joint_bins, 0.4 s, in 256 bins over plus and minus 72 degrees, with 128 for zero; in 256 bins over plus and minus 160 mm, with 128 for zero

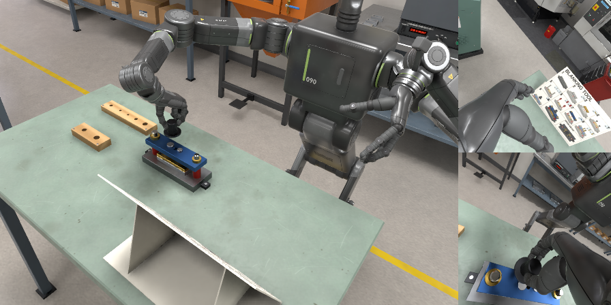R joints 99 46 -104 73 122 -113 -138, 429 -323 158, 0 0 -100, -98 22 0, 24, tips 15 26 124, 24 63 126, 6 66 125, -11 43 56, -22 42 51. L joints 69 59 -25 138 68 -103 144, 406 214 369, 57 -68 -47, -55 -73 40, 96, tips 15 12 123, 21 -106 124, 4 -106 125, -13 -107 122, -28 -104 102. Torso joints 346. Base. Camera 1087 369 816, -63 -45 -63, -61 79 5

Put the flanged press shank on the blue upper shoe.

134 112 116 121 126 126 103 24 128 128 128 128 128 128 128 128 128 128 128 128 128 128 128 128 128 128 128 128 128 128 255 128 128 128 128 128 128 128 128 128 128 128 128 128 128 128 128 128 128 128
